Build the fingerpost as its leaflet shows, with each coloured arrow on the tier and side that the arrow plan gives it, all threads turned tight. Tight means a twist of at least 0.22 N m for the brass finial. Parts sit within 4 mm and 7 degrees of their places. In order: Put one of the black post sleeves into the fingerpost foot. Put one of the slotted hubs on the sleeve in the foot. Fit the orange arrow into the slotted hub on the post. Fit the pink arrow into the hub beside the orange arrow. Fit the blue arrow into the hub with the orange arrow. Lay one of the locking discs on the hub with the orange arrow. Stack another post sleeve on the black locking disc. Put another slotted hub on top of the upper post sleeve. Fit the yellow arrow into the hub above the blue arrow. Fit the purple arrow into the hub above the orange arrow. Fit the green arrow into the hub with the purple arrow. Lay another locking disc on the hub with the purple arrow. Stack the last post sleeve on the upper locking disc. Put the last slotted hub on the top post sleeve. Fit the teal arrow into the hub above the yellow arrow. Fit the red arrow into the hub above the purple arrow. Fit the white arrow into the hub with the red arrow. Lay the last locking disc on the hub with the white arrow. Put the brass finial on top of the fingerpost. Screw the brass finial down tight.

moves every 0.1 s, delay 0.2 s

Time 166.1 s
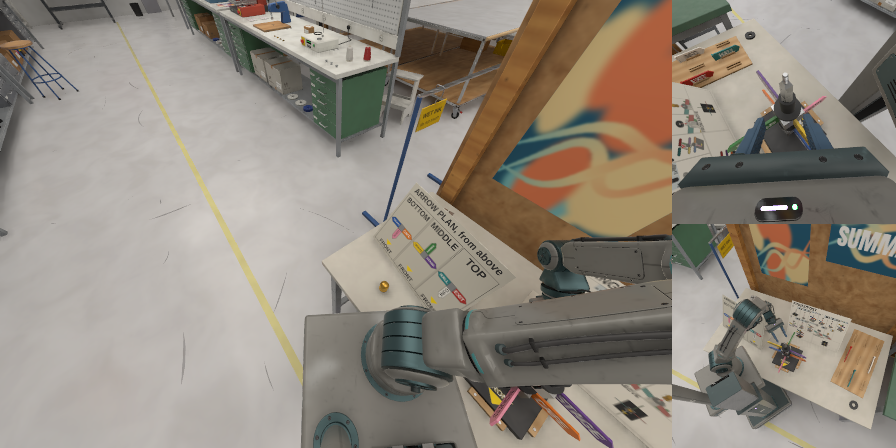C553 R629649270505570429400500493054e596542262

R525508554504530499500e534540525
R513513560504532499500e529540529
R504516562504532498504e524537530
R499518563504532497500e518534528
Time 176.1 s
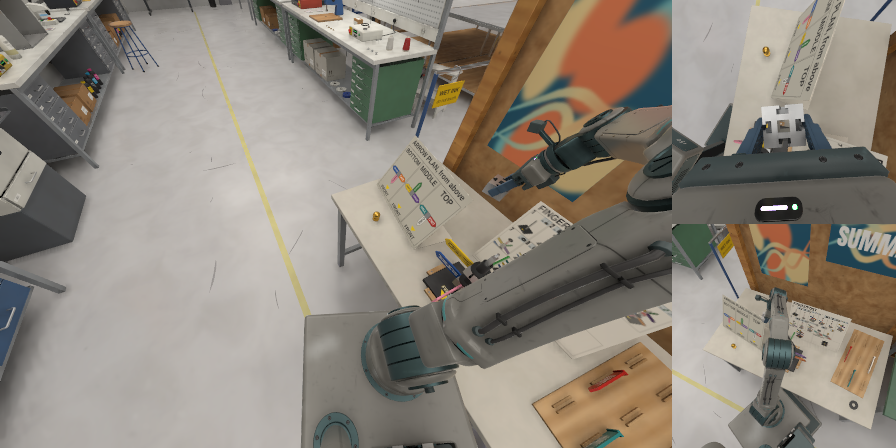C553 R613612365474591532577500564052e578531280

B474502468
R498500502 B486501485
R497500504
hold
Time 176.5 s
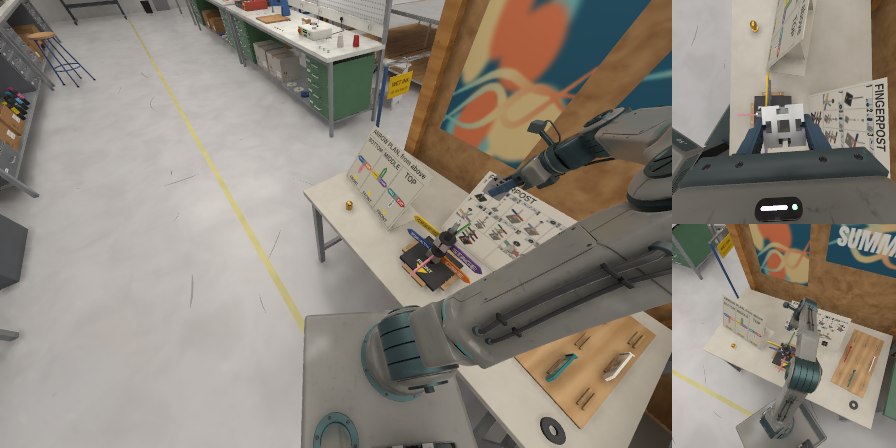C553 R613612365474591532577500564052e578531280

hold
hold
hold
hold
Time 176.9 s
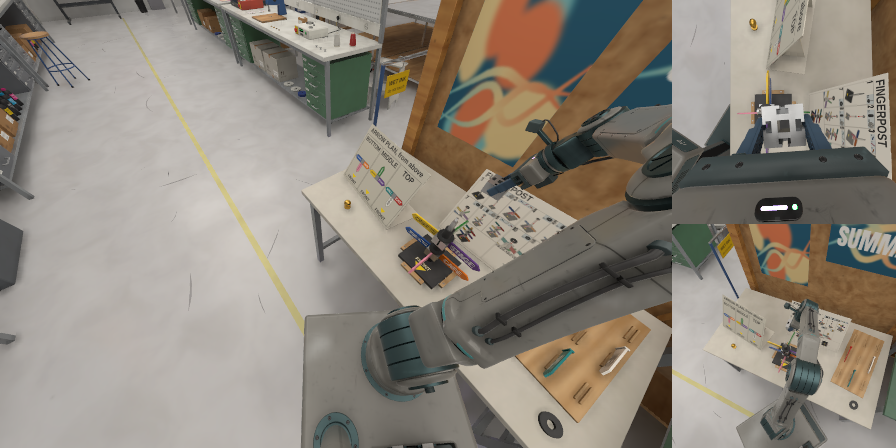C553 R612612365474591532577500564052e578531280

hold
R498512485500501500500 B500500500
R496526470500503500500
R494536458500504500500
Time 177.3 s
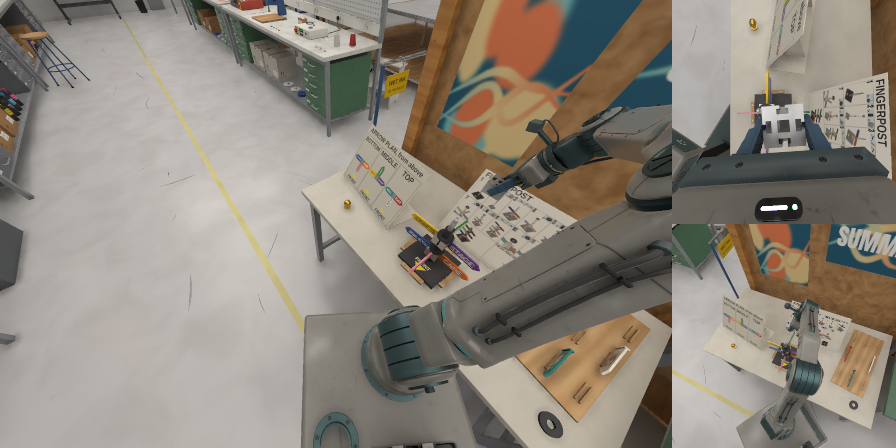C553 R613612365474591532577500564052e578531280

R492539457500504500500
R489534469500504500500
R487525484
R491513494499501500500
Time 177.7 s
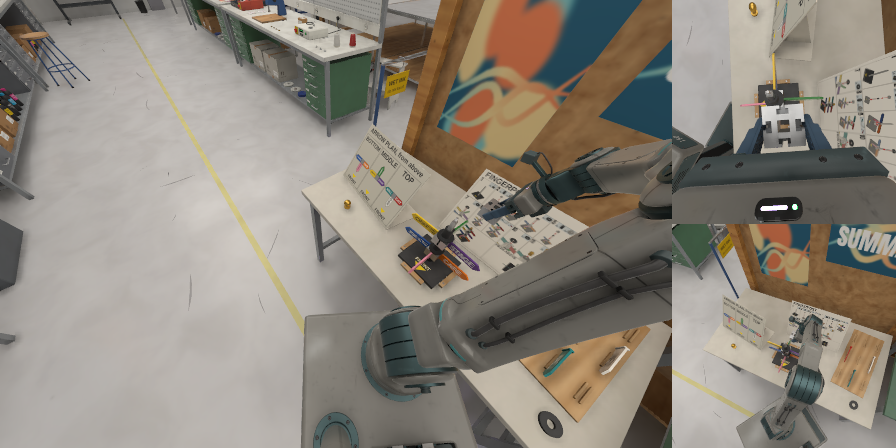C553 R611624353475591533580500561052e575528274

hold
hold
hold
hold
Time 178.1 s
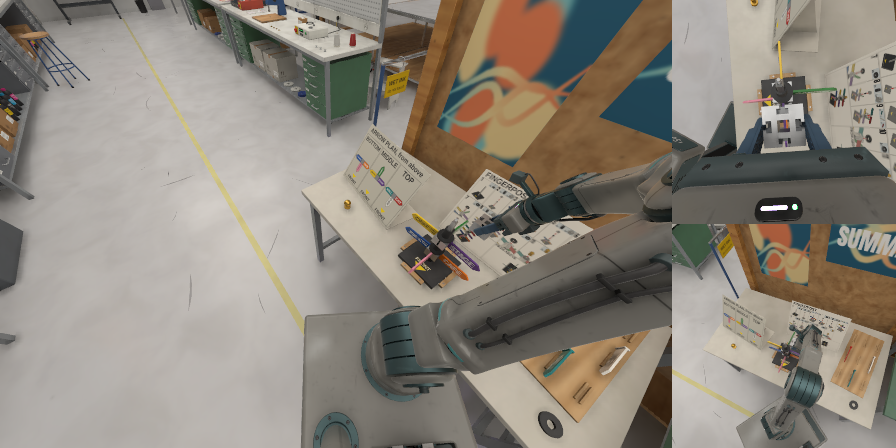C553 R607633346476591533582500558052e574528273

hold
hold
R490500512e502501502
R480501524
R474503531500499500500
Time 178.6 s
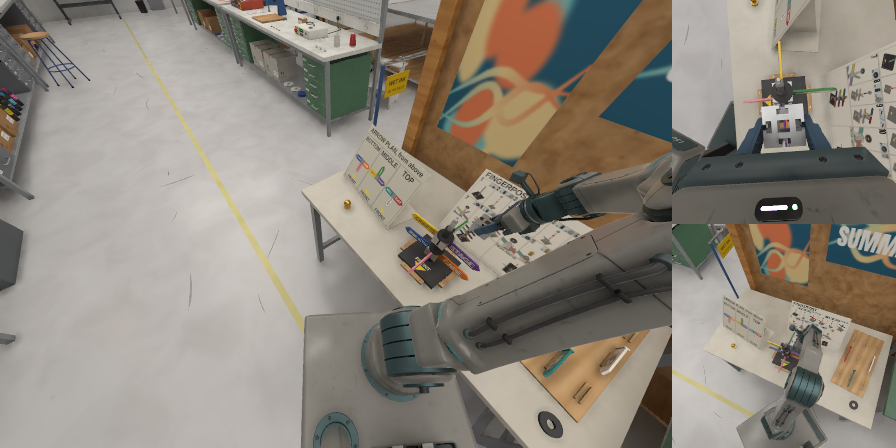C553 R607633346476591533582500558052e574528273

R475504529
R483508520
R491513511
R497516504
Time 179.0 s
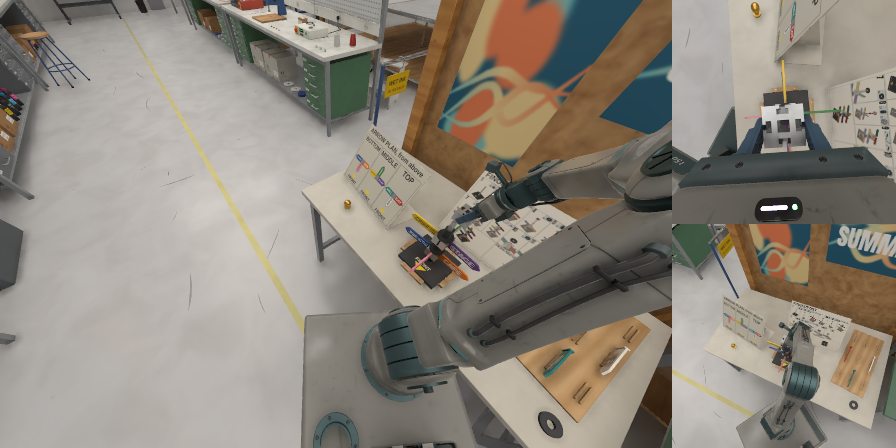C553 R598634357476591533581500559052e574529278

R499517501
R499520499
R500523499
R500522499
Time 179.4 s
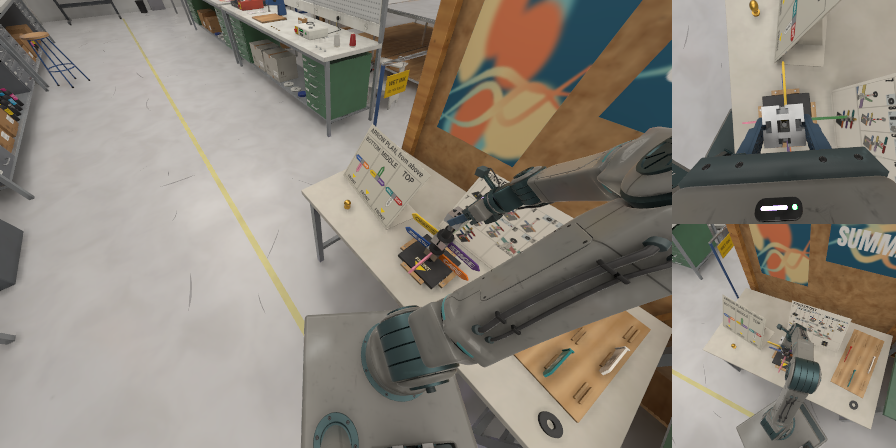C553 R595642360476591533581500559052e578531281

R500516500
R500509500
hold
hold
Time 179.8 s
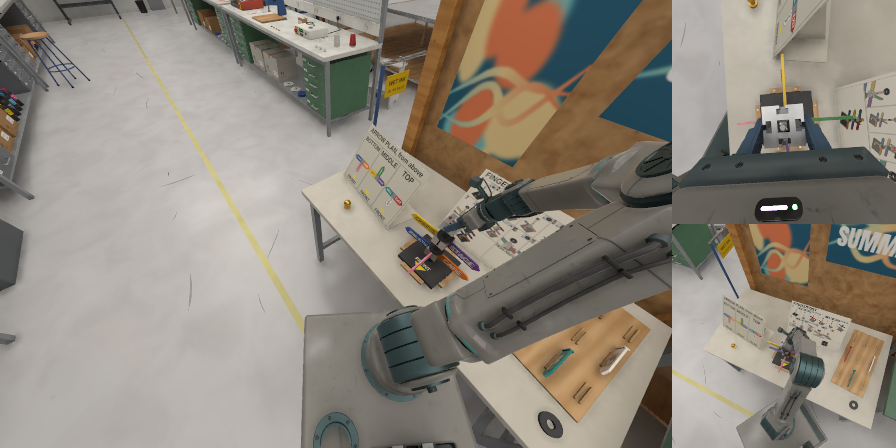C553 R595650360476591533581500559052e584535284

hold
R499500500500500500524
hold
hold
R500500500
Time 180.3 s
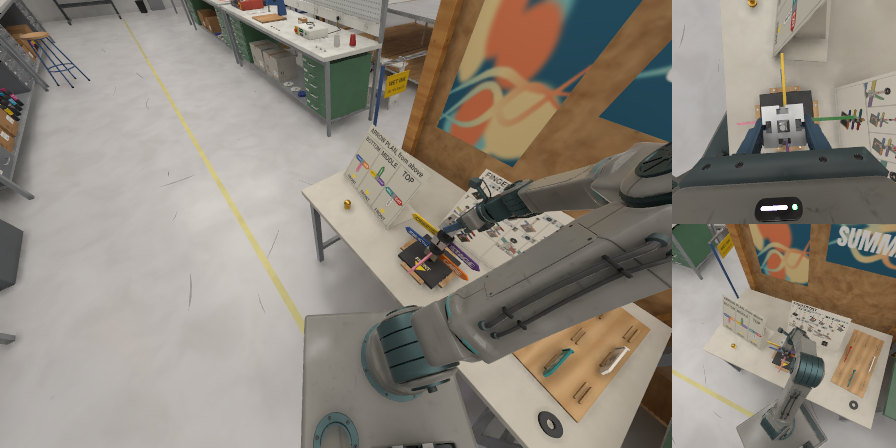C553 R595650360476591533581500559064e584535284

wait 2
R507485490e495494487
R516473479500501500497
R526477465500504500500
R531493457500509500495
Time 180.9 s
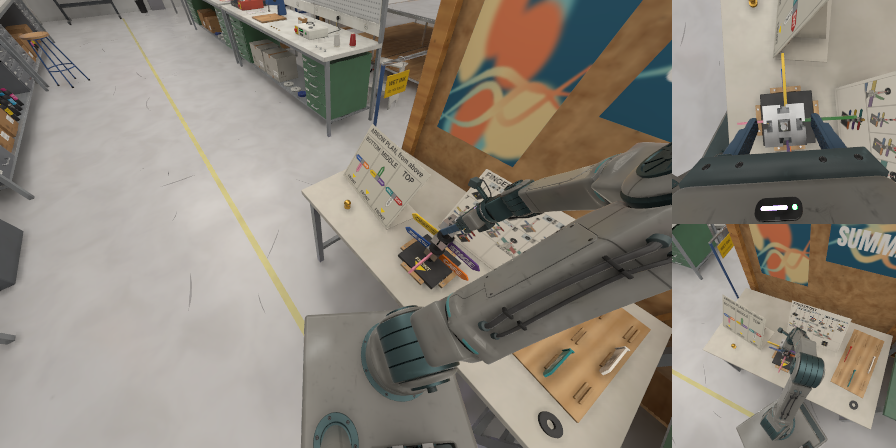C553 R596648359476591533581500559076e583534282

R535509454500517500500
R535518453500524500495
R534523454499527500500
R535525454499528500494e510506479
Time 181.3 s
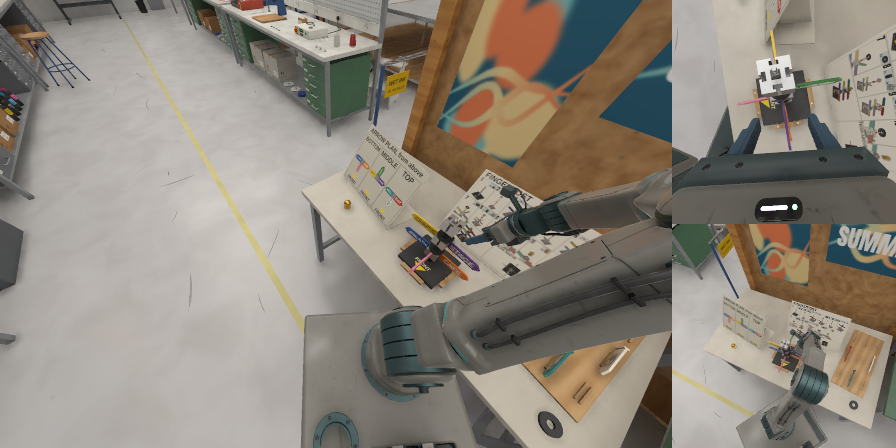C553 R608644342481591536588500547068e579530272

R535526454500529500500
R535525453500529500494
R534525454499529500500
R535525454499529500494
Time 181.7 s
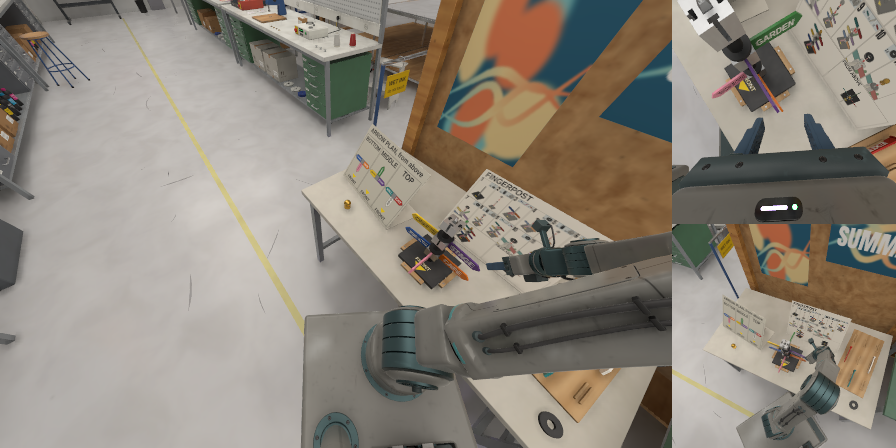C553 R621653325494591541599500514057e583533263

R535525453500529500500
R535525452500529499494
R534525452499529499500
R534525452499529500495
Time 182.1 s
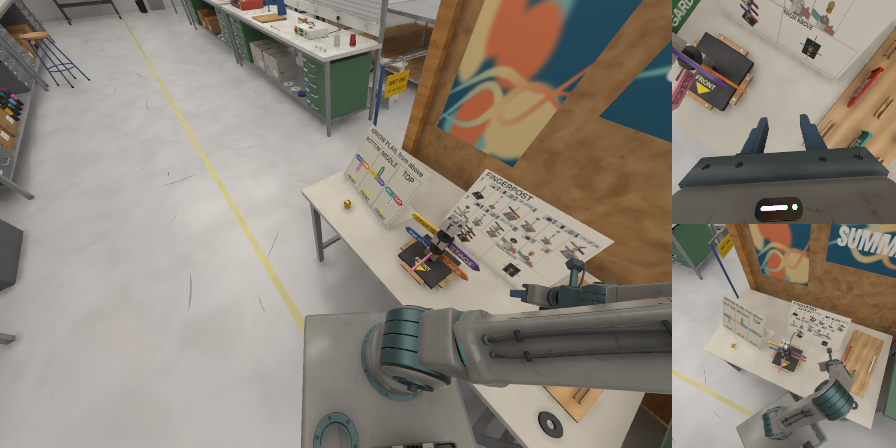C553 R635663306511591539596501472045e589538254

R534525452499528500500
R534526452499527500496
R532528454499524500500
R529531458500519499500
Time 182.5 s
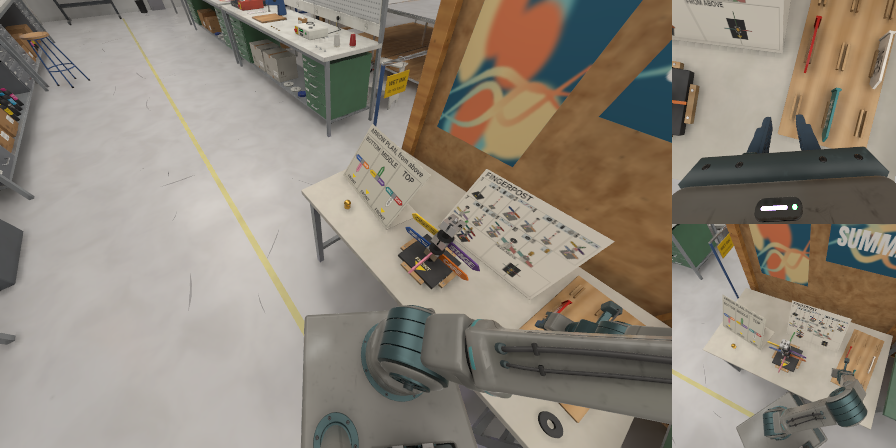C553 R650674285526591531576501435034e597546246

R521534469500511499500
R511533483
R504521495
R501508499
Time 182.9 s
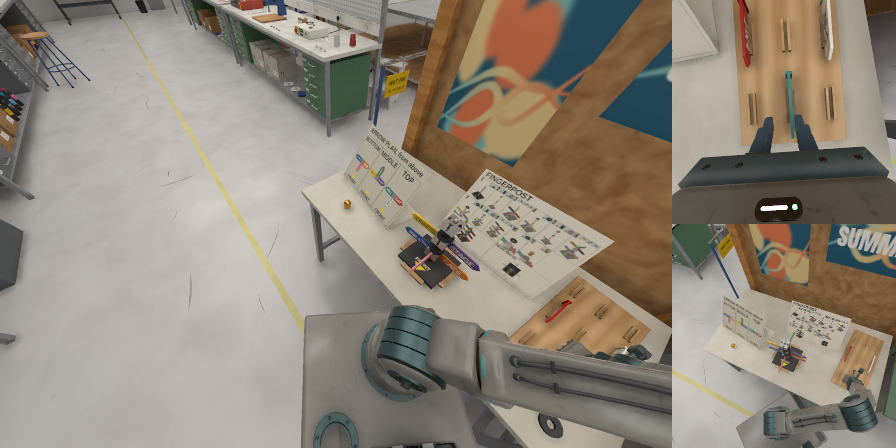C553 R663688266535591521551501414030e604558236

hold
hold
hold
hold
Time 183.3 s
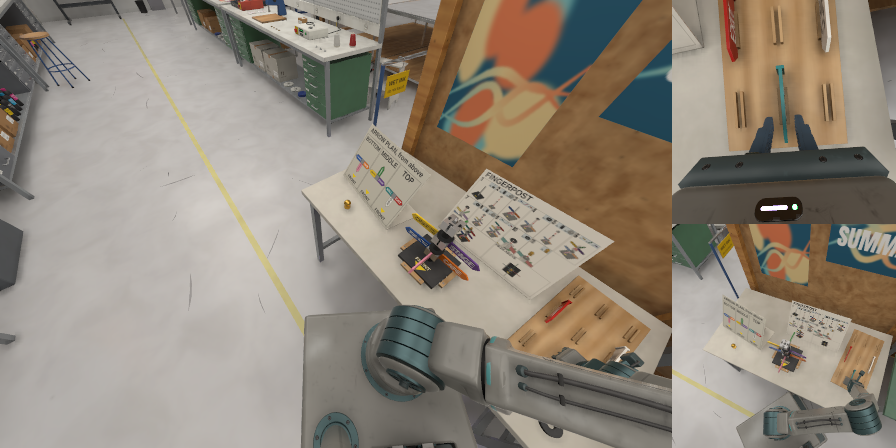C553 R664694264535591521551500414030e607563232

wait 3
R508509505
R516519510
R516524511
R511521507
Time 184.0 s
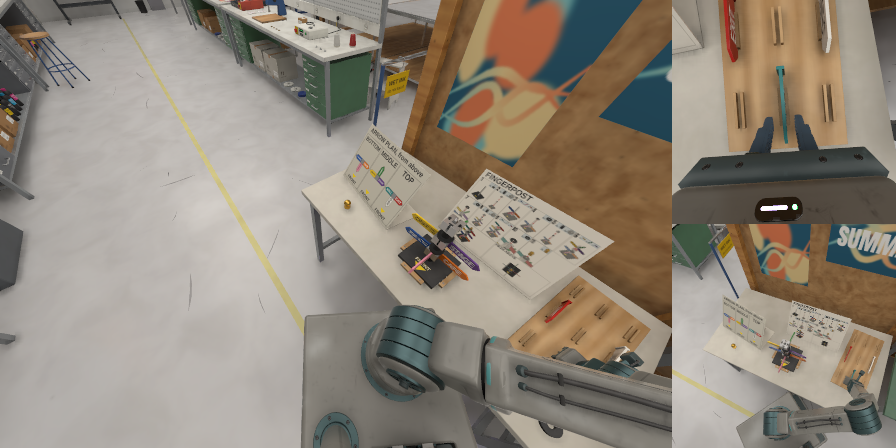C553 R666695265535591521551500414030e608564233

R505512503
hold
hold
R499500500500500500470
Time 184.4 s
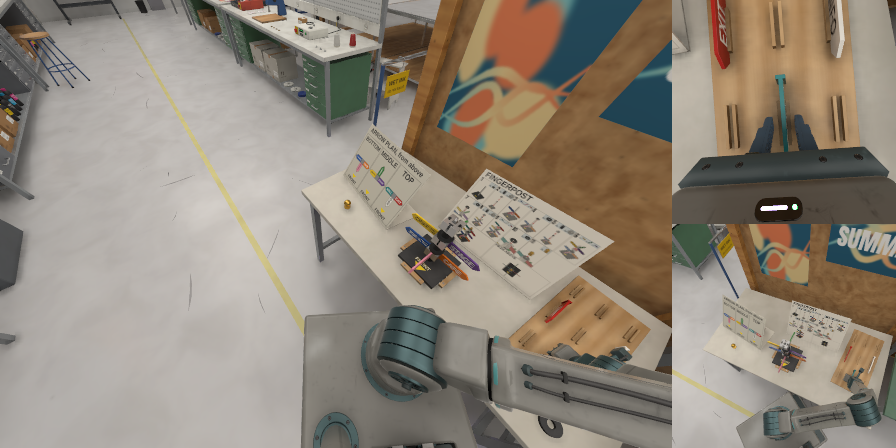C553 R671703268535591521551500414030e614572235

hold
hold
hold
hold
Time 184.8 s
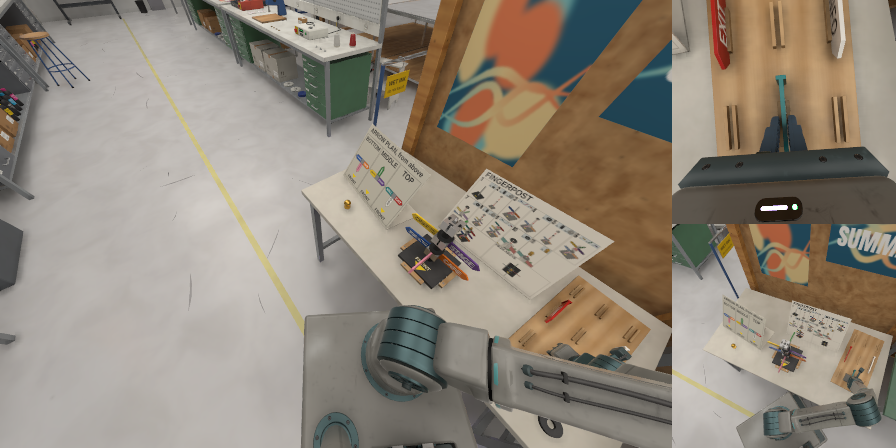C553 R671703268535591521551500414005e614573235

hold
R499479501
R497458504500498500500
R488447516499491500500
R479450528499483500500
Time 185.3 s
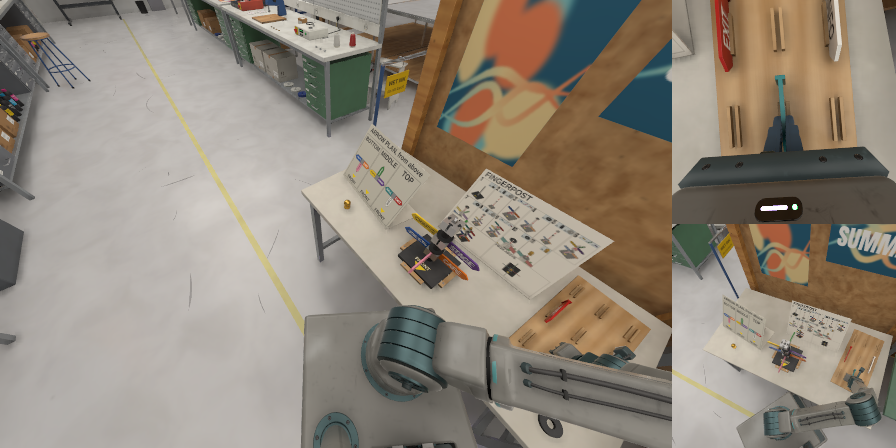C553 R670698269535591521551500414005e613570236

R474460534499474501500e477465522
R473470534499468501500e482476515
R475477532499465500500
R477480530499464500500
